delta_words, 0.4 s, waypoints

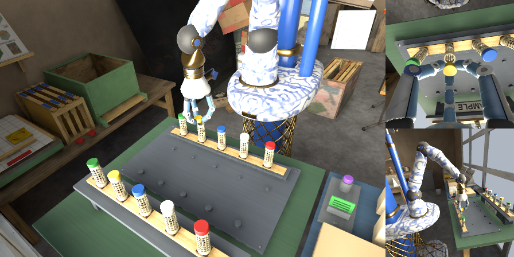R -23 450 656, 0 100 0, 29 0 -96, 22, tips 0 -19 146, 16 10 146, -17 9 146. Base. Camera 566, -5 60 80, 100 9 0

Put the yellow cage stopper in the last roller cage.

R right 2 down 1 away 2 tipaway 0 close 15t500509496i488493494m512493494 B500500500
